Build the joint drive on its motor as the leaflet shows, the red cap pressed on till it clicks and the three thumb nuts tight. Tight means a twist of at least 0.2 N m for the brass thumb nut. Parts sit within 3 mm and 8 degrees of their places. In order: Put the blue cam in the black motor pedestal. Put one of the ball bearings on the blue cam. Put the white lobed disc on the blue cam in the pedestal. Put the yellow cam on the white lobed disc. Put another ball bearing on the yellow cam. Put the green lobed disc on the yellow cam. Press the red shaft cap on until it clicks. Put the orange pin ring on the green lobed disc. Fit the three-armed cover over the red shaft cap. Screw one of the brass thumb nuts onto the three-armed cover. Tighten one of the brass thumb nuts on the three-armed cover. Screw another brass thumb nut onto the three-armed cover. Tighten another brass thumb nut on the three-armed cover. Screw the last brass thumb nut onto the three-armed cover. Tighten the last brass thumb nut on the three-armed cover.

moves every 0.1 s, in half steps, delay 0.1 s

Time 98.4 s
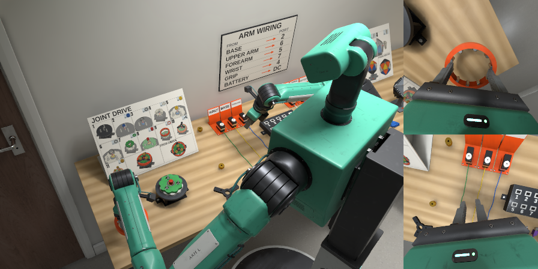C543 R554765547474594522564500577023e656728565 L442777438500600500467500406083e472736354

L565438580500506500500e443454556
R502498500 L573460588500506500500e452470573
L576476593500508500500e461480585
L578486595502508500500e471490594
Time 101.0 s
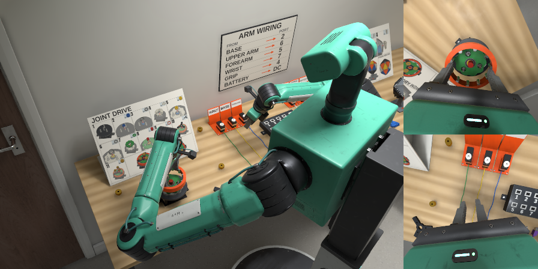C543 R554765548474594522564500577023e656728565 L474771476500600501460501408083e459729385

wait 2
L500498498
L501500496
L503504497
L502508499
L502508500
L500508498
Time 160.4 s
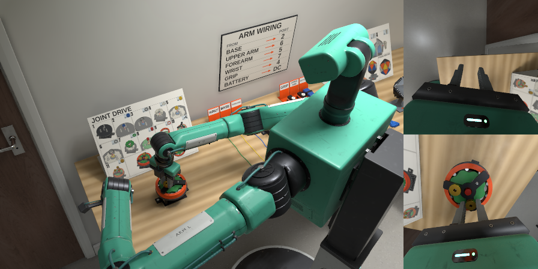C543 R469774471499600501592501461035e551727515 L422766422467594508472482594036e465686332

R502500500500386500500
R501500502500388500500
R501500502500388500500
R504498501500386500500
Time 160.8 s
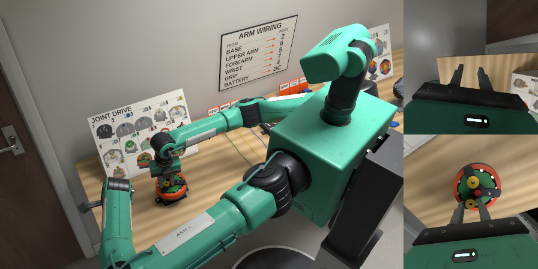C543 R469774471499600500589501545033e550721519 L422766422467594508472482594036e465686332

R504498499500386500500
R504496501500386500500
R502496500500388500500e492482500
R502498500500388500500
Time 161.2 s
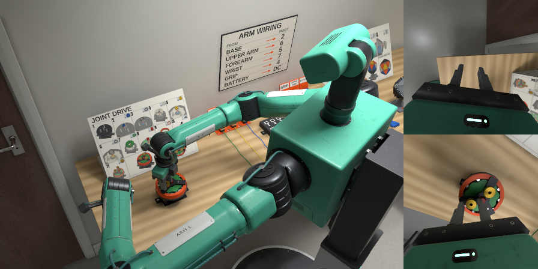C543 R469774471499600500523500597033e548715521 L422766422467594508472482594036e465686332

R502498499500388500500
R504496501500386500500
R504498499500386500500
R502498500500388500500
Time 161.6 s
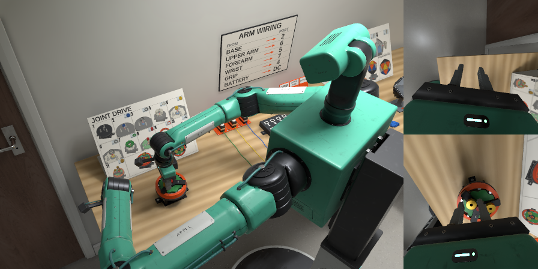C543 R469774471499600500433499574033e547711522 L422766422467594508472482594036e465686332

R502498500500386500500
R504498501500386500500e496490499
R504498499500386500500
R504498499500386500500
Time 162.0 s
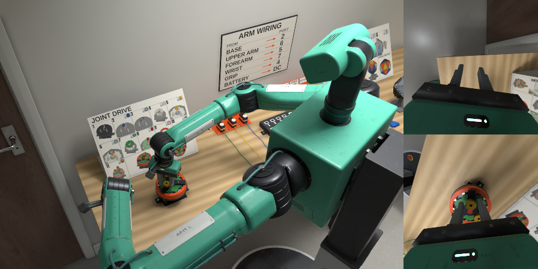C543 R469774471499600500400499507033e546707523 L422766422467594508472482594036e465686332

R502496500500388500500
R502496500500388500500
R502498500500386500500
R502498500500386500500
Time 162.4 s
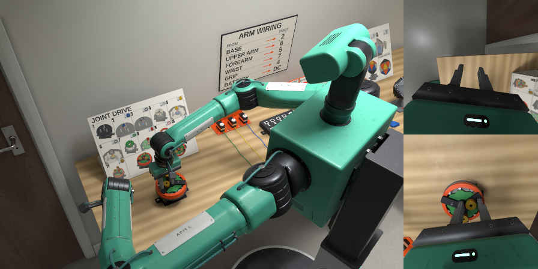C543 R469774471499600500429500429033e545704524 L422766422467594508472482594036e465686332

R504498501500386500500
R504498499500386500500e495494495
R504496499500396500500
R502498500502436500500
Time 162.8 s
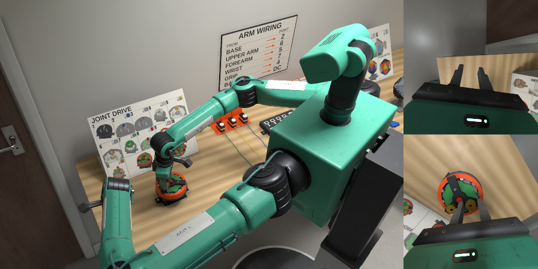C543 R469774471499600500517500401033e545701524 L422766422467594508472482594036e465686332

R502498500502478500500
R504498501500496500500
hold
hold
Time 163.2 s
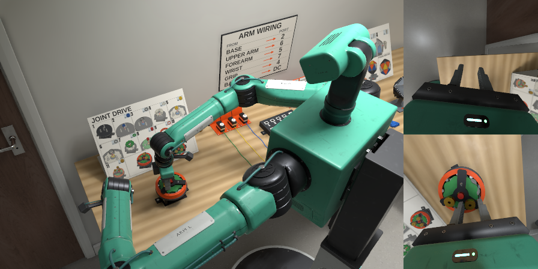C543 R469774471499600500527500404033e545701524 L422766422467594508472482594036e465686332

R502498499500548500482
R502498499500596500500
R502498499500612500500e503516495
R502498499500614500500
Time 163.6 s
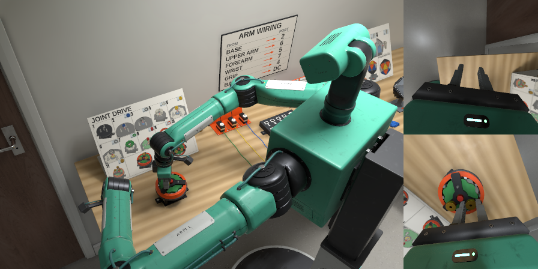C543 R469774471500600500481500402025e545703523 L422766422467594508472482594036e465686332

R502498499500614500500
R504498499500614502500
R504498499500614502500
R504498499500612500500e504520493
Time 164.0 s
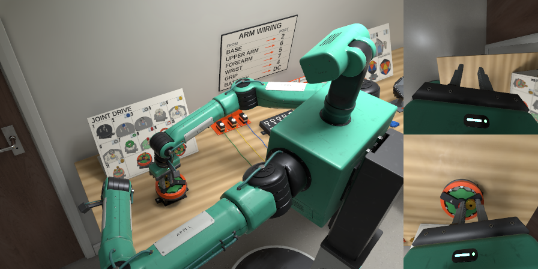C543 R469774471499600501413500451024e546705523 L422766422467594508472482594036e465686332

R504498499500612500500
R504498499498614501500
R504498499500614502500
R504498499500612500500
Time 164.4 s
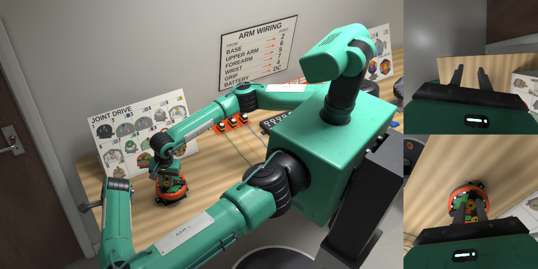C543 R469774471499600500406499535024e547709523 L422766422467594508472482594036e465686332

R504498499500612500500
R504498499500614500500e504524491
R504498499500612500500
R504498499500614500500
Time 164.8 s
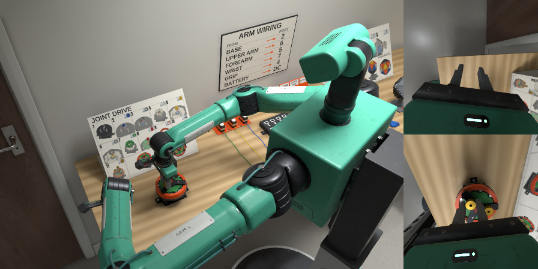C543 R469774471500600500465500594024e547713522 L422766422467594508472482594036e465686332

R505498497500614500500
R505498497500612502500
R505498497500612502500e506526485
R505498497498614500500
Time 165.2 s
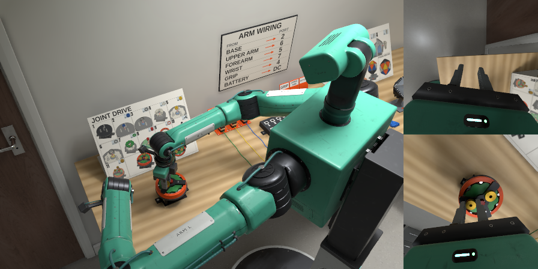C543 R469774471499600501558500582024e549718520 L422766422467594508472482594036e465686332

R505498497498614500500
R505498497498612500500
R505496497498612500500
R503496497500612502500e505530479
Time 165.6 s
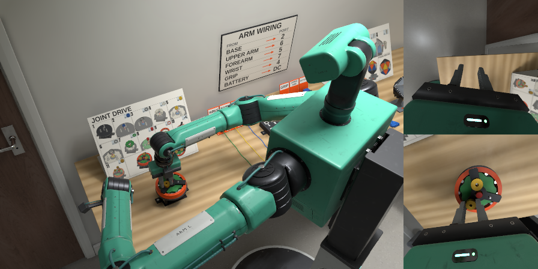C543 R469774471500600500598500519024e550723518 L422766422467594508472482594036e465686332

R503496497500612502500
R503496497498606501500
R503496497498566501500
hold
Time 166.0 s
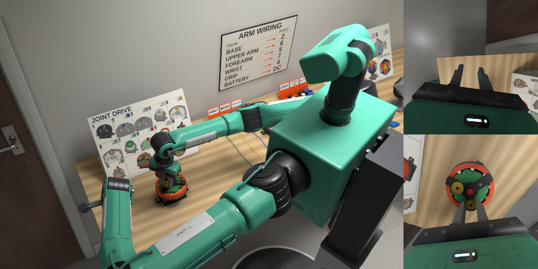C543 R469774471500600500583501444024e552729514 L422766422467594508472482594036e465686332

R503496497500502500500
hold
R503496497500492500510
R503496497500452500509
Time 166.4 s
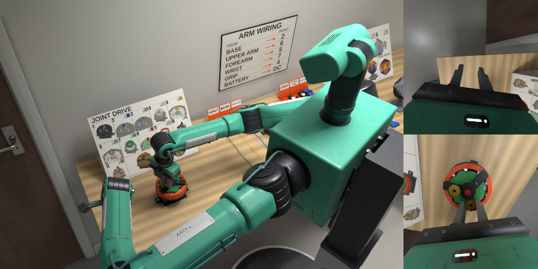C543 R469774471500600501582501442028e552728514 L422766422467594508472482594036e465686332

R503496497500408500500
R502498500500390500500
R504498501498386500500
R503498503500386500500
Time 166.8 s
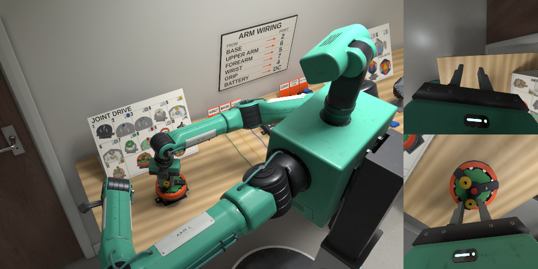C543 R469774471500600500597500526033e550723518 L422766422467594508472482594036e465686332

R502498500500386500500e492478506
R502498499500388500500
R504496499500388500500
R504498501500386500500
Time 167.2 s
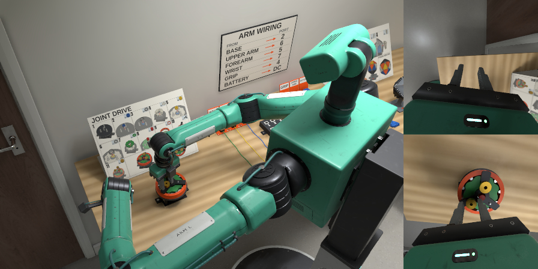C543 R469774470500600500553500585033e549717520 L422766422467594508472482594036e465686332

R502498500500386500500
R504498501500388500500
R502496500500388500500
R504498501500386500500e494488499
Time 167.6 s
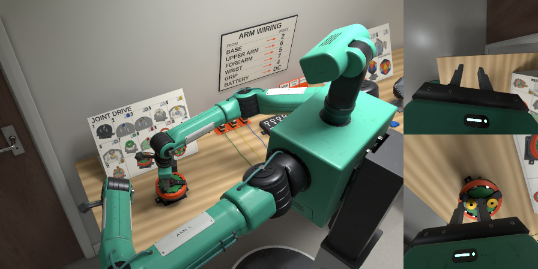C543 R469774471500600501469499595033e547712522 L422766422467594508472482594036e465686332

R502498500500388500500
R504498499498386500500
R502496499500386500500
R502498500500388500500
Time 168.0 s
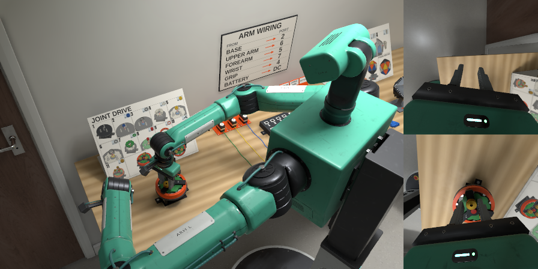C543 R469774471499600500408499538033e546709523 L422766422467594508472482594036e465686332

R504498501500386500500
R504498501500386500500
R502496500500388500500
R502498499500388500500
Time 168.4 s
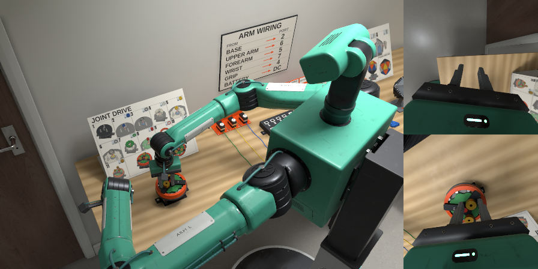C543 R469774471499600500411500455033e545705523 L422766422467594508472482594036e465686332

R502498500500386500500e497496495
R504498501500386500500
R504498501500386500500
R504498501500388500500
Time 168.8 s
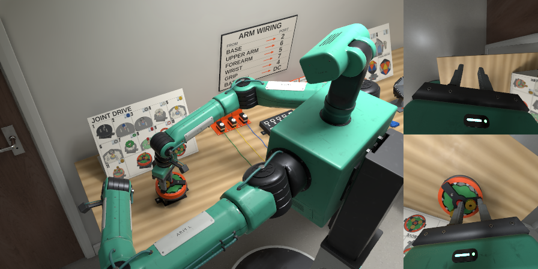C543 R469774471499600500477500403033e545703524 L422766422467594508472482594036e465686332

R502498499500394500500
R502496499502434500500
hold
R504498501500498500500
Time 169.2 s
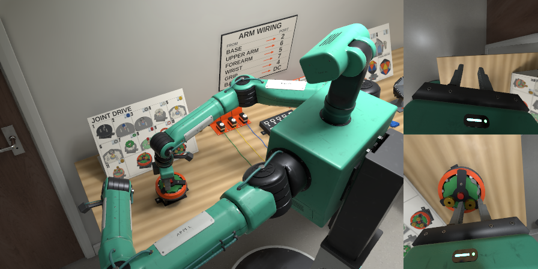C543 R469774470499600500527501404033e544701523 L422766422467594508472482594036e465686332

hold
R504498501500508500482
R502498500500548500500
R502498500500592500500
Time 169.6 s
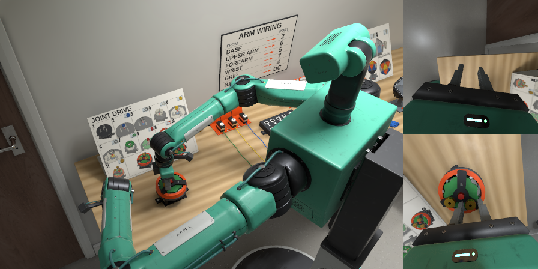C543 R469774471500600500512500401025e545701523 L422766422467594508472482594036e465686332

R502498499500610500500
R502498499500612502500e501520494
R502498499500612502500
R502498499500614500500
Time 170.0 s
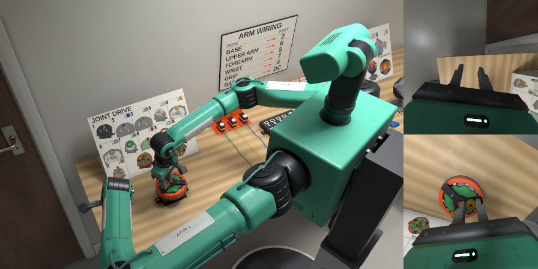C543 R469774471500600501433500426025e545704523 L422766422467594508472482594036e465686332

R504498499498614501500
R504498501500614502500
R504498501500612500500
R504498499500612500500
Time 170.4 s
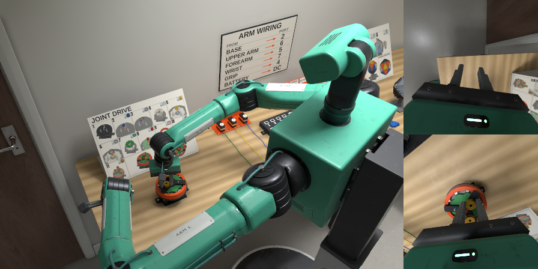C543 R469774471500600500400500502025e546707523 L422766422467594508472482594036e465686332

R504498499500614500500e504524491
R504498499500614500500
R504498499500612502500
R504498499500614502500
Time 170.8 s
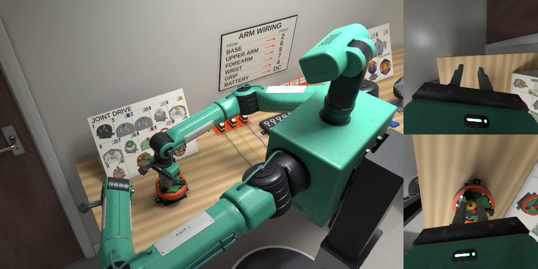C543 R469774471499600500445499584025e547711522 L422766422467594508472482594036e465686332

R504498499500614500500
R506498499500614500500
R506498499500612500500
R505498497498612500500
